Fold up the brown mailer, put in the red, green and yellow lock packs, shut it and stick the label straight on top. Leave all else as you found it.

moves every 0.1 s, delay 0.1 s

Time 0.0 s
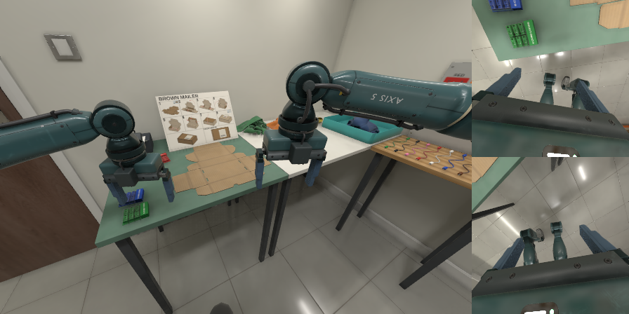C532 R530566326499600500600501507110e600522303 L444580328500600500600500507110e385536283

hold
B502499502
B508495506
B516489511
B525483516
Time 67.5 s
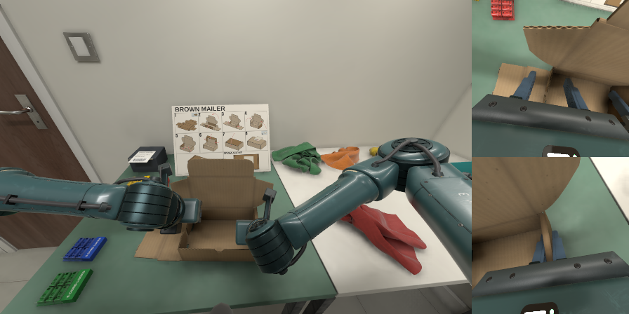C531 R516607328501574567600501498009e582544317 L468593328499584554600501500055e393539293

L470500487478500496500
L462509487479501495500
L460520490480501495500
L462527494480501495500
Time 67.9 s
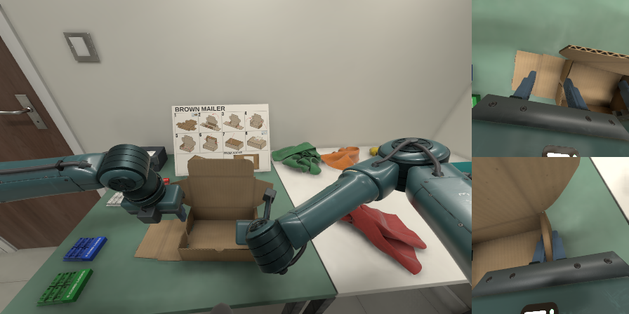C531 R516607328501574567600501498009e582544317 L457593323504597525600496500055e384540283

R501510502 L467529496482501496500
L480520498489501498500
hold
L499501501
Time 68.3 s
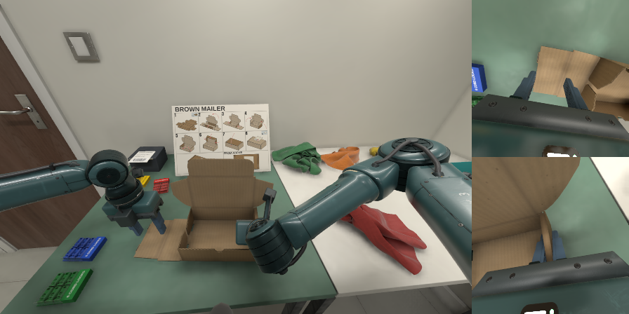C531 R516607328501574567600501498009e582544317 L444603321511599501599489500055e378545275

hold
L500502501
L499508501e500499500
L498514501499501500500
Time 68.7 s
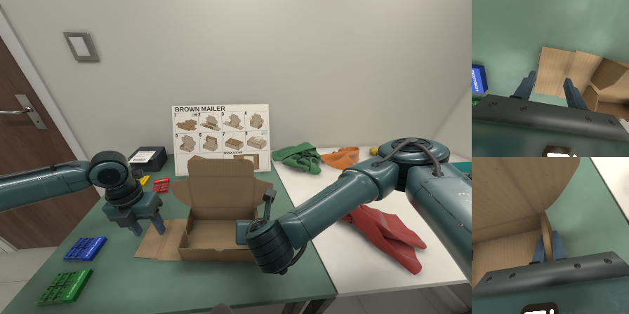C531 R516607328501574567600501498009e582544317 L443604321510599501599490500055e378545275

L498514501
L500511501
L504506501
L507503501
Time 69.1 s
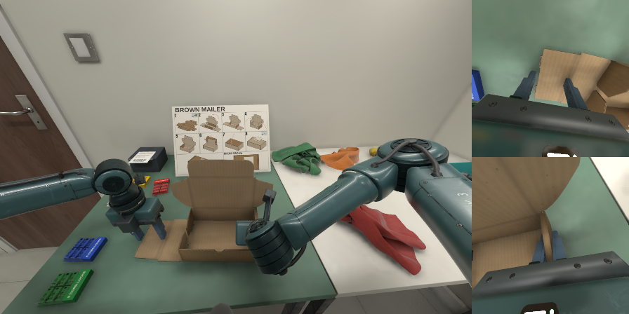C531 R516608328501574567600501498009e582544317 L443609321510599500599490499056e378547275

L510503500
L511501500
L509495500
L509488500
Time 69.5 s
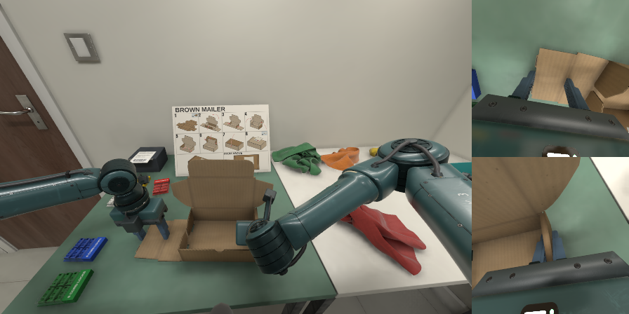C531 R516608328501574567600501498009e582544317 L445609321508600500600492500059e380547277

L511483500
L514483499500501497485
L517483499
R500510502 L518484499500501496476
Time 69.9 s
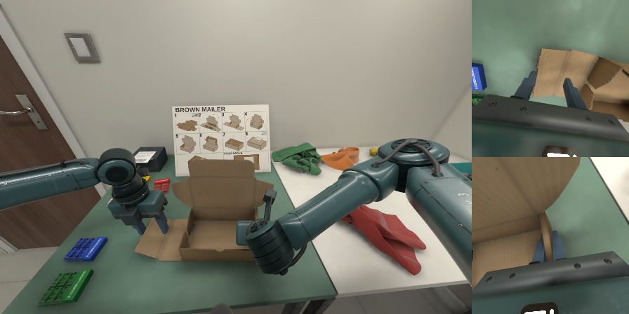C531 R516608328501574567600501498009e582544317 L446601322508600500600492499050e380545278

L503493499500500493500
L480498502501499490476
L467500510507498485500
L466502518514497482478
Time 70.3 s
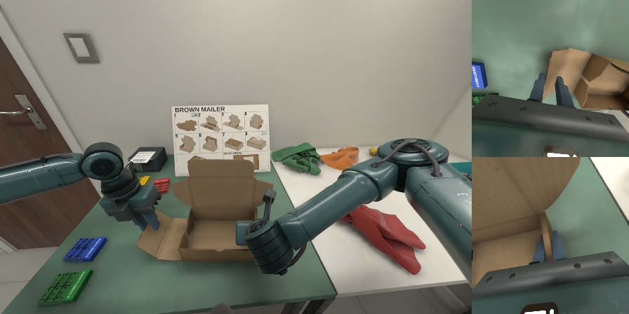C531 R516608328501574567600501498009e582544317 L443598322518598502598482499017e377544274

L472509520517495481500
L480515519516494482500
L489511512510496489500
hold
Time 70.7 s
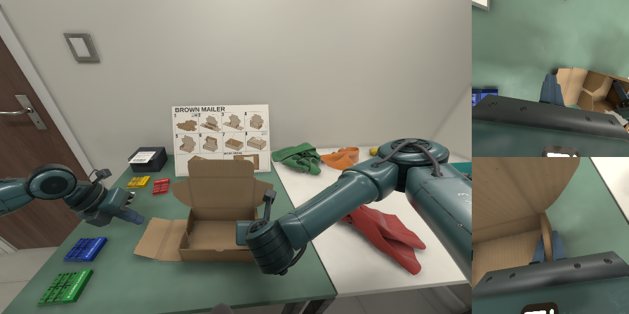C531 R516608328501574567600501498009e582544317 L432602329542587526590457499000e369549254

hold
hold
L504509501502498496500
L508517502504497492500
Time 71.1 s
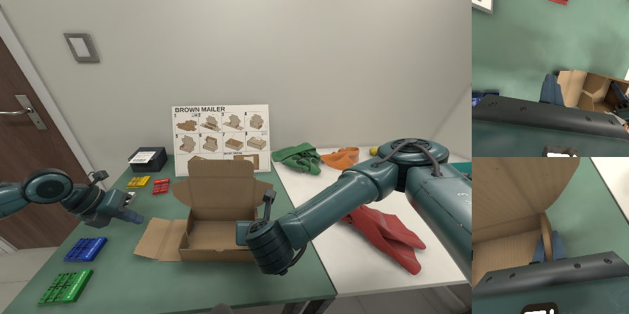C531 R516608328501574567600501498009e582544317 L433602330543586528589455499000e368549252

L513514501505497490500
L518506501507496489500
L519500501507495490500
L518496500507495492510
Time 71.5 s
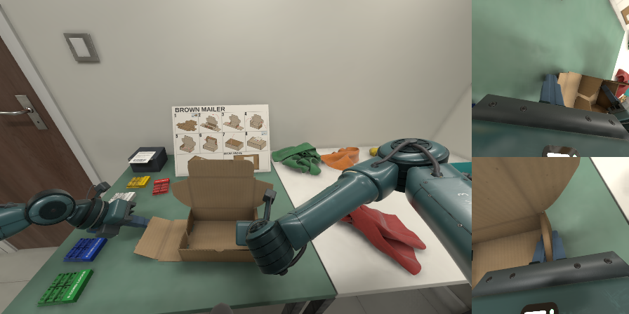C531 R516608328501574567600501498009e582544317 L439607330554576538582443499000e368551249

L514494500507494494508
L510492499507495495519
L508490499504497497500
L509486499501499499527
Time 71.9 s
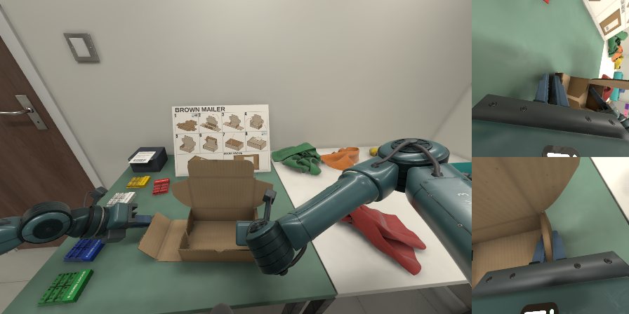C531 R516608328500574568600501499009e582544317 L443604330556567549577436499014e367551245

L515481500
L518480500
L512487501500501500500
L505496501
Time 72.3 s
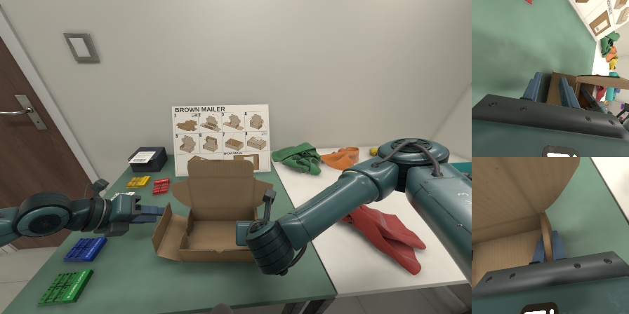C531 R515608328500574567600501499009e582544317 L449595330556566550577436499036e367550247

hold
hold
hold
L512498500500500492506
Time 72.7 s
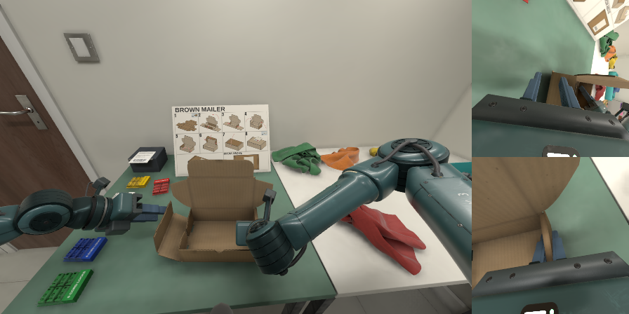C531 R515608328500574567600501499009e582544317 L449595330556566550577436499036e368550248

L525495500500500485510
L533495500499500483500
L535495500499501485504e504504518
L534499499500501497500
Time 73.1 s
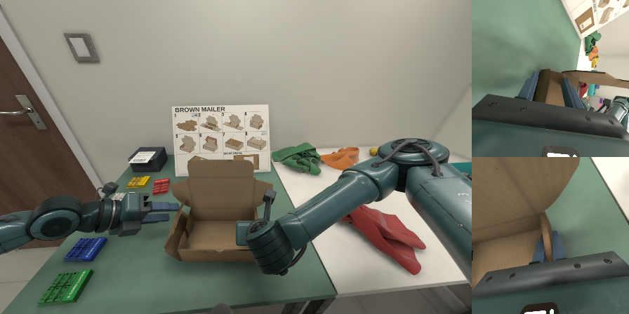C531 R516608328500574567600501499009e582544317 L460593330568554550562422500049e368552250

L530503499500501510504
L524508500501500516500
L517511501502498518497
L510512501503497519500
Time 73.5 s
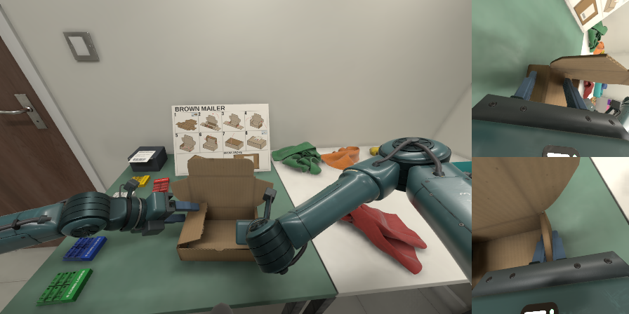C531 R516607328501574567600501498009e582544317 L471594329561562550572431498054e372552263

L506511500504496519493
L504513500506496519500
L504515500507497518492e519505529
L503516500507497517500e520505528
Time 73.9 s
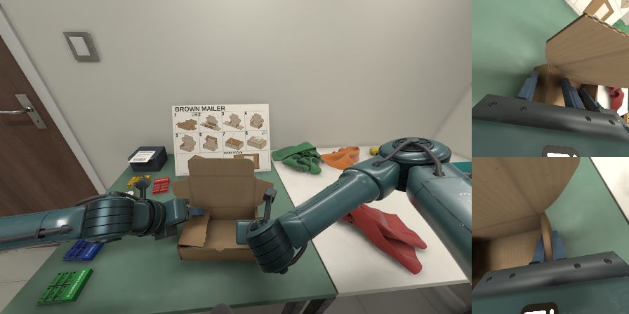C531 R516607328501574567600501498009e582544317 L472597330533571562591458499041e380554278

L504516500507498517491
L503516500506499517500
L503515499505500516490
L500512499502501515490
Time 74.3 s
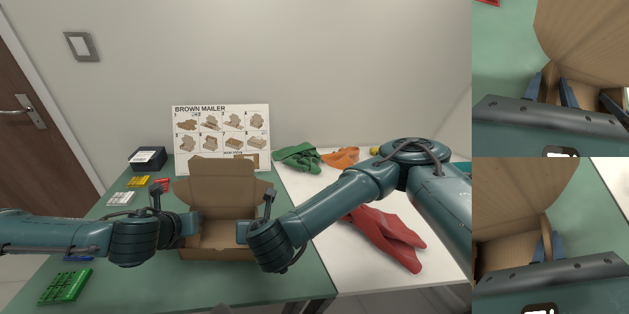C531 R516607328501574567600501498009e582544317 L471600330513570570598481500031e388555287

L498508499499502513490
L496505500498501509490
L495502500498500506490
L495501500498500503490e498495500
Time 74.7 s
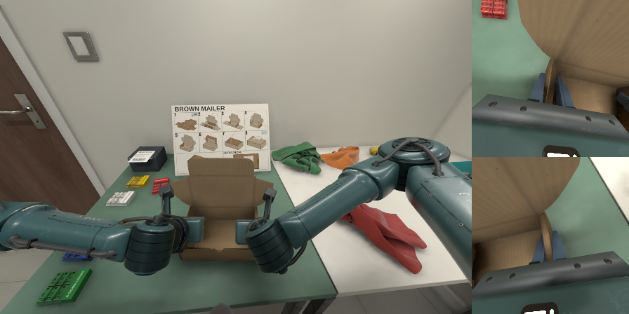C531 R516607328501574567600501498009e582544317 L470602329502570572600498499020e394555293

L496501500499500501491e498495499
L497501501499500500491
L498501501499500501492
L498501501499500501492
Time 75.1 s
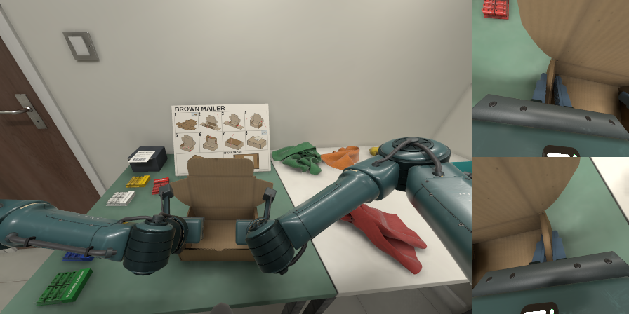C531 R515607328501574567600501499009e582544317 L469602329502570571600499499015e394554293

L498501501499500501492
L499501501500500501493
hold
hold
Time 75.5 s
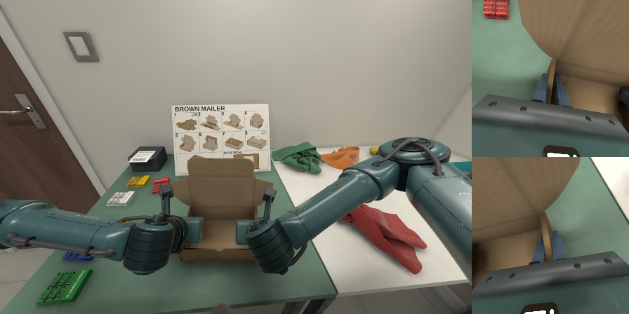C531 R516607328501574567600501498009e582544317 L469602329501570571600500499013e394554293

L499501501
hold
hold
hold
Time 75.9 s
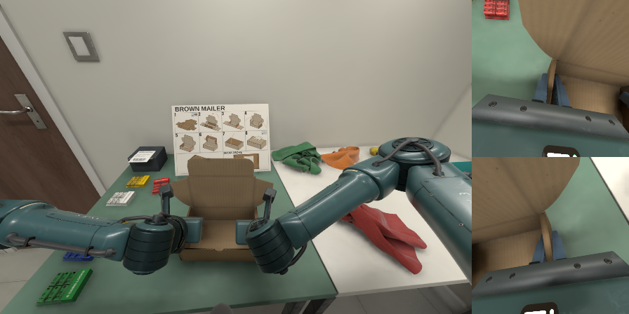C531 R516607328501574567600501498009e582544317 L469602329501570571600500499012e394554293

hold
hold
hold
hold
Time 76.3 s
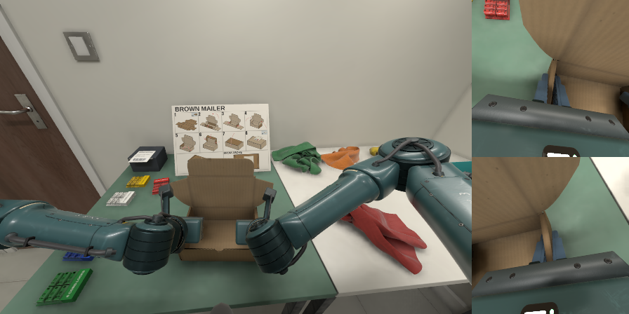C531 R516607328501574567600501498009e582544317 L469602329501570571600500499011e394554293

hold
hold
L500501501500500500490
hold
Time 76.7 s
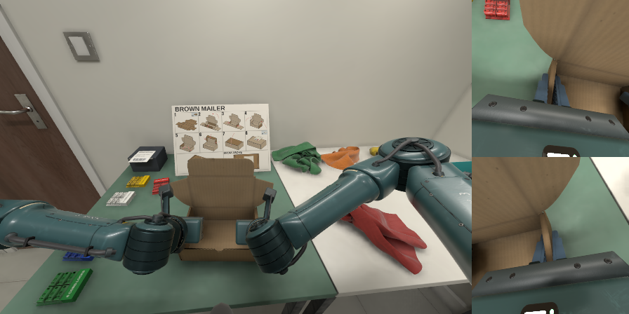C531 R516607328501574567600501498009e582544317 L469602329501570571600500499010e394554293

L501501501
hold
hold
hold
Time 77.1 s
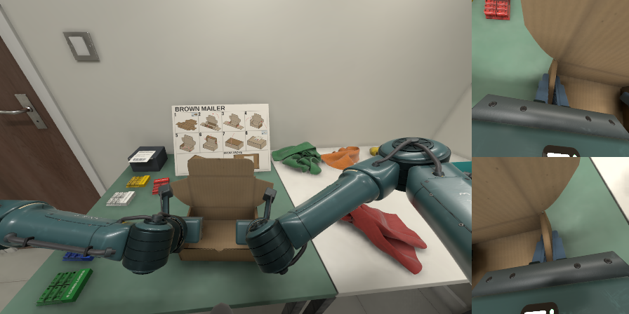C531 R516607328501574567600501498009e582544317 L469602329501570571600500499009e393554293

hold
hold
hold
hold
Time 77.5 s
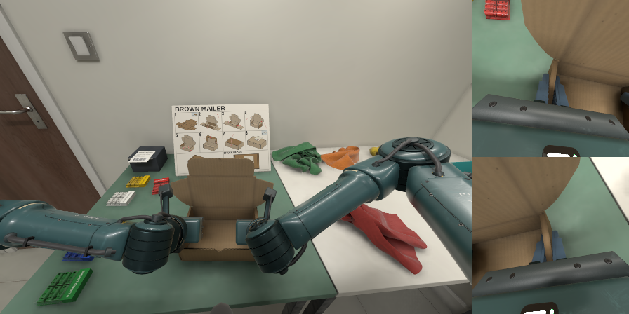C531 R516607328501574567600501498009e582544317 L469602329501570571600500499008e393554293

hold
hold
L501508501500500500504
L501514501
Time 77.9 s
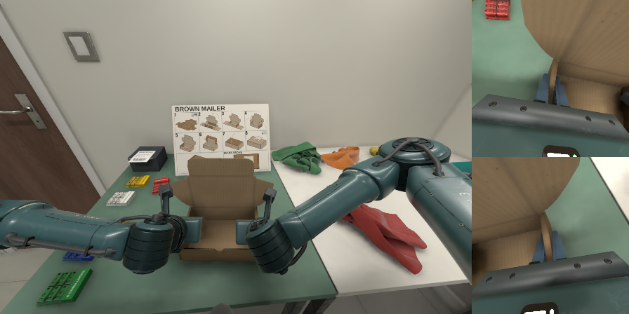C531 R516607328501574567600501498009e582544317 L469602329501570571600500499008e394554293

L500517500
L500517500498500500504
L500511500
L501507500
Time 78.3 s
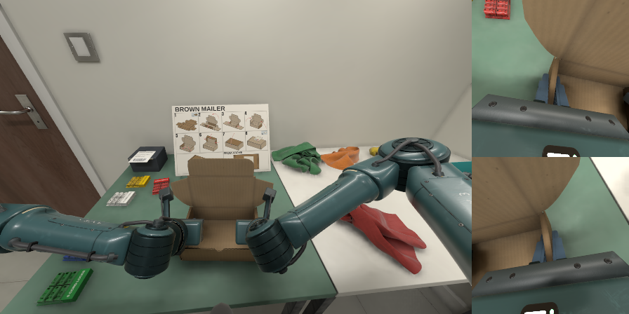C531 R516607328501574567600501498009e582544317 L469603330501569572600500499009e394556293

L501506500
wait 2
L501510500498500500490
L501513500
L500518500
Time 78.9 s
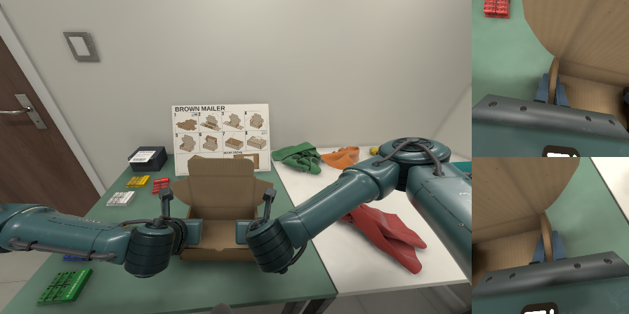C531 R516607328501574567600501498009e582544317 L469603330501570572600500499009e394556293

L500522500
L500523500
hold
hold
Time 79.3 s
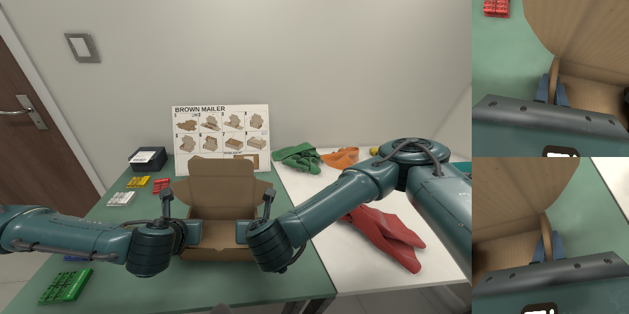C531 R515607328501574567600501498009e582544317 L469604330501570572600500499009e393556293

hold
L500519501500500500509
hold
hold
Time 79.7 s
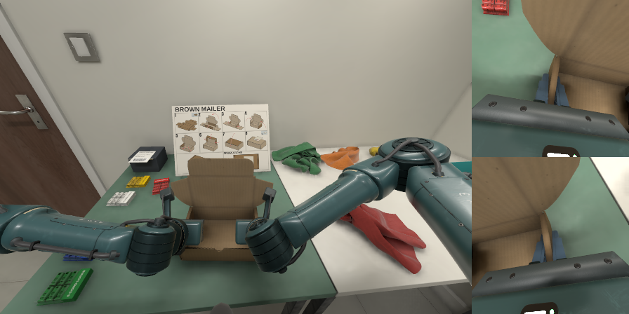C531 R515607328501574567600501498009e582544317 L469605330501571570600500499010e393556293

hold
hold
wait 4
R500510502506501499515 L500516502503500500514
hold
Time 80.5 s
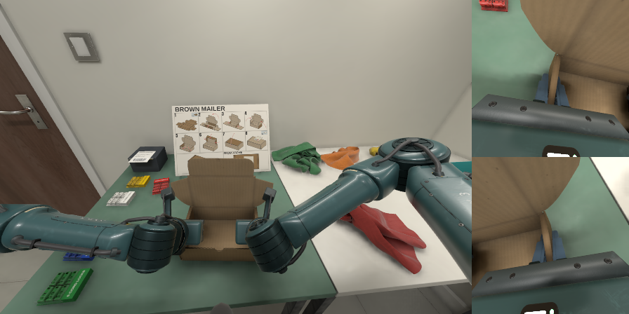C531 R516607328501574567600501498009e582544317 L469605329501573569600500499010e393556293

hold
R501511502
hold
hold
R500503501 L499505502e503502502
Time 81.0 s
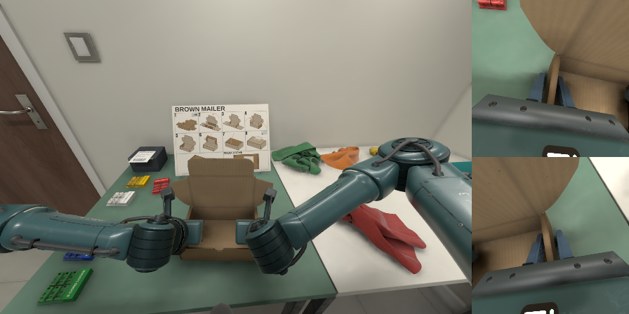C531 R515607329501573568600501498024e582544317 L469606329502573568600499499024e393556293

R500489499 L499488501e502492503
R500471497500500499500 L498469500501499501500e499480502
R499456494491499500500 L499454496492500501500
R503459492485504503510 L488457494486498500540
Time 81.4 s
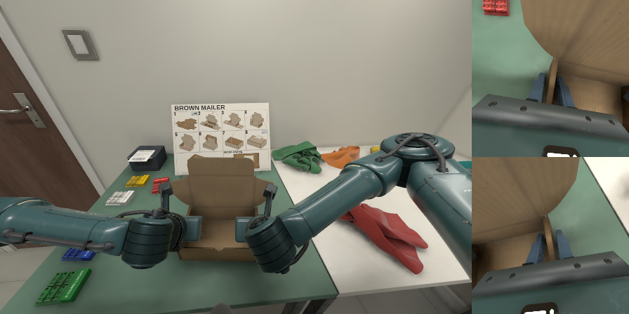C532 R516600327501574568600500498024e582540316 L469599328501574567600500499024e393551292

R509474493485514509500 L466469497487496499540
R514485495486521513500 L449482504488494498540
R516488496487523514500 L444492511488493498540
R516488497487524513500 L447499521488492498538
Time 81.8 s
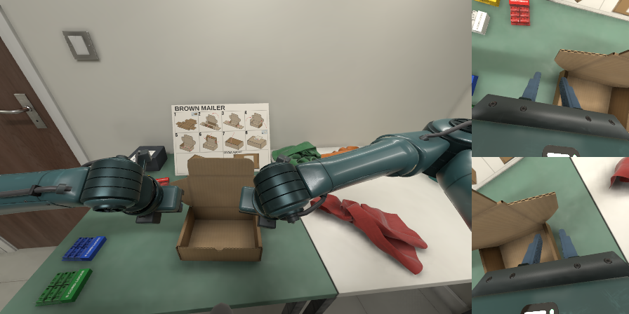C531 R519587325502587550598509480034e591534312 L456585327499586551600499504042e383542282

R515488496487524513500 L451502530488492498500
R515488496487524513500 L462505540488492499500e503497504
R516488496488523513500e525499483 L476508548488492499500
R516488497488523514500 L486512553489493499500
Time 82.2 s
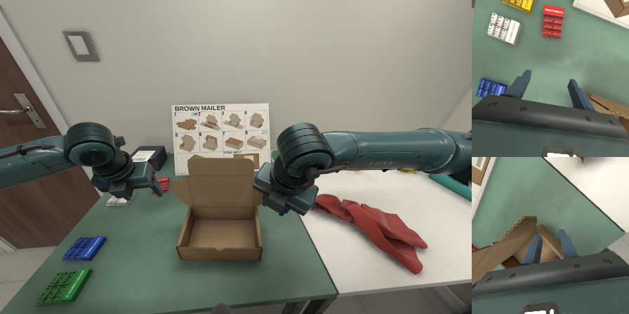C531 R526581323499595531581520444034e601535306 L435585340497594534599498516078e378542275

R515488496487523514500 L489518554490493499500
R515488496486523513500 L490524553491494500500
R515487496487524513500 L490526553492495500500
R516488496487524513500 L493521541495497500500
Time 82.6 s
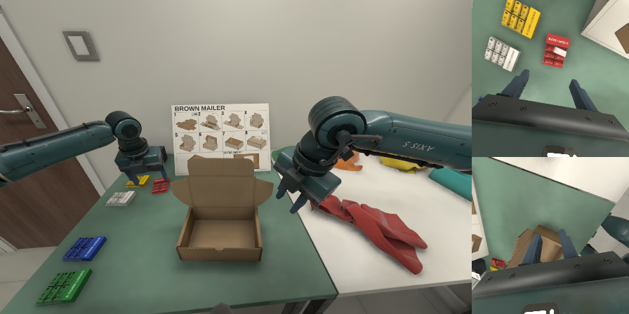C532 R532576321487598515552519417034e612536298 L430592362496598518597499526080e390543290

R516488496487523513500 L497511519
R515487496487523513500
R515487496488523513500
R512491497490518510500
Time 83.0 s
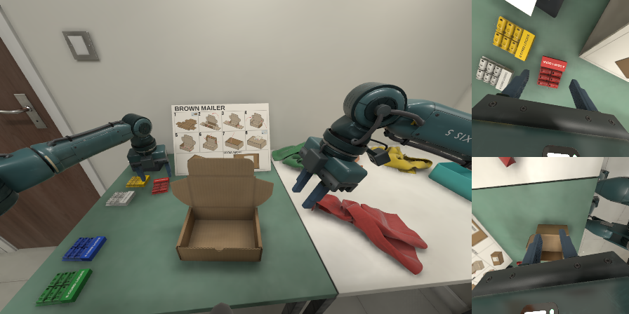C531 R539570320471596503516508402034e621538288 L428597373497599513596500529080e399546297

R506496499495509505500
hold
hold
L501511500500502500500
